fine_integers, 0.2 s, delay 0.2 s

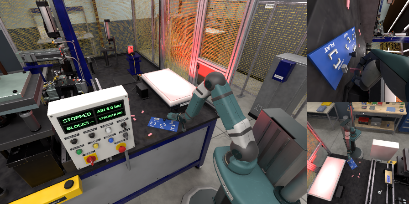R 296 -500 50, -19 -70 -69, 92 -37 12, 0, tips 18 36 106, 19 52 108, 6 44 65. Base. Camera 501 415 871, -5 -81 -58, -100 7 -1
29619,-50004,5015,20897,13327,-7893,0,1755,3614,10635,1898,5225,10809,615,4419,6538,0,0,0

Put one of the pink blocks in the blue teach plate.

29546,-50101,4529,20779,13428,-8043,0,1785,3928,10516,1916,4903,10605,607,4434,6490,8,0,4
